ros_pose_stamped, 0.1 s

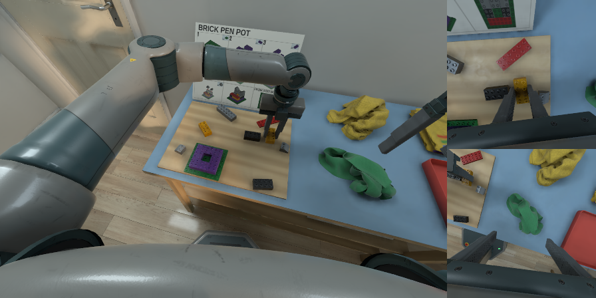R 369 -420 236, 0 0 -100, 0 -100 0, 128. L 545 -149 43, 0 0 -100, -11 -99 0, 30. Camera 125 2 563, 55 4 -84, 7 -100 0
right_pose: {position: {x: 0.3694, y: -0.4196, z: 0.2363}, orientation: {x: -1.000, y: 0.001, z: 0.001, w: 0.000}}
right_gripper: {position: 0.1280}
left_pose: {position: {x: 0.5453, y: -0.1488, z: 0.0425}, orientation: {x: 0.999, y: -0.054, z: 0.001, w: 0.001}}
left_gripper: {position: 0.0304}

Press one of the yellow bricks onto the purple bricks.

right_pose: {position: {x: 0.3692, y: -0.4193, z: 0.2365}, orientation: {x: -1.000, y: 0.000, z: 0.001, w: -0.001}}
left_pose: {position: {x: 0.5361, y: -0.1194, z: 0.0825}, orientation: {x: 0.999, y: 0.033, z: 0.001, w: 0.000}}
left_gripper: {position: 0.0205}
